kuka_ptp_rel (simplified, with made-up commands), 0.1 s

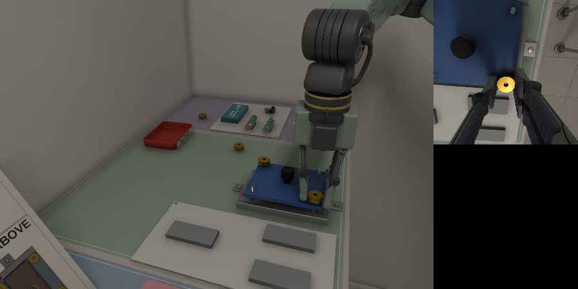R joints 53 111 -88 119 -70 82 160, 636 61 879, 0 0 -100, -100 9 0, 23. Torso joints 618. Camera 709 533 1204, 17 -87 -46, -98 -18 -3

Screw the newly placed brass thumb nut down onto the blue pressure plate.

PTP_REL {A1 -0.03, A2 -0.03, A3 -0.04, A4 -0.05, A5 -0.02, A6 0.01, A7 -0.03}
GRIP(33.6)
